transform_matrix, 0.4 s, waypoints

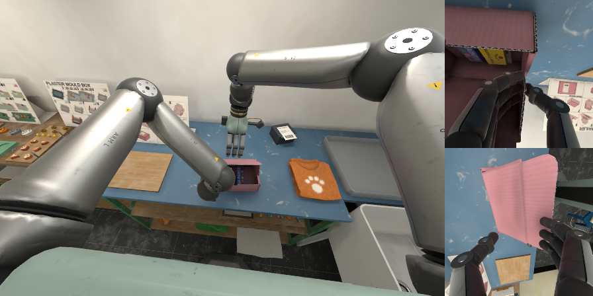R 545 5 1076, -17 5 -98, -98 -7 17, 71, tips 0 -46 145, 23 44 147, 0 43 146, -23 44 146. L 511 86 933, 72 6 -69, -8 100 0, 0, tips 0 15 144, 23 0 145, 0 -1 146, -23 -2 145. Base. Head 6 49. Camera 134 9 1539, 65 7 -76, 10 -99 0
right matrix: 0.059 -0.984 -0.169 0.545 -0.996 -0.068 0.051 0.005 -0.061 0.166 -0.984 1.076; gripper: 0.071; thumb: 0.000 -0.046 0.145; index: 0.023 0.044 0.147; middle: 0.000 0.043 0.146; ring: -0.023 0.044 0.146
left matrix: -0.689 -0.080 0.721 0.511 -0.054 0.997 0.059 0.086 -0.723 0.001 -0.691 0.933; gripper: 0.000; thumb: 0.000 0.015 0.144; index: 0.023 0.000 0.145; middle: 0.000 -0.001 0.146; ring: -0.023 -0.002 0.145
base: 0.000 0.000 0.000
head: 0.104 0.854

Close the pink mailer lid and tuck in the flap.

right matrix: 0.108 -0.972 -0.209 0.536 -0.993 -0.114 0.016 0.046 -0.039 0.206 -0.978 1.041; gripper: 0.072; middle: 0.000 0.044 0.146
left matrix: -0.691 -0.081 0.719 0.511 -0.053 0.997 0.061 0.089 -0.721 0.005 -0.693 0.932; thumb: 0.000 0.007 0.141; index: 0.023 0.005 0.142; middle: 0.000 0.007 0.142; ring: -0.023 0.001 0.143
head: 0.107 0.854
